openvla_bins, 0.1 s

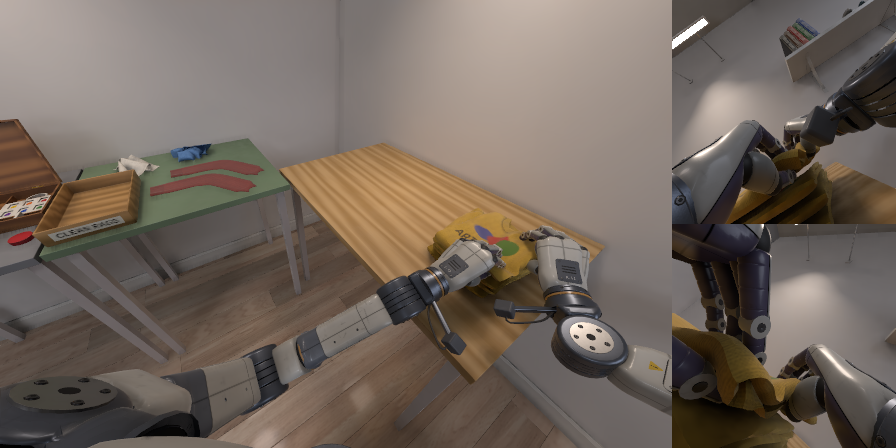R 427 47 503, 29 -17 94, 10 -97 -21, 14, tips 15 32 124, 21 61 126, 4 62 126, -13 60 123, -29 62 111. L 331 86 466, 85 8 52, -37 80 48, 6, tips 15 -32 125, 20 -54 126, 4 -52 127, -13 -48 122, -28 -49 109. Base. Head 17 40. Camera 455, 0 -76 -65

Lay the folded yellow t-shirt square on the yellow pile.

128 127 127 128 128 128 104 128 126 128 128 129 127 128 131 129 129 126 127 128 127 128 128 128 128 128 128 128 0 128 128 128 128 128 128 128 128 128 128 128 128 128 128 128 128 128 128 128 128
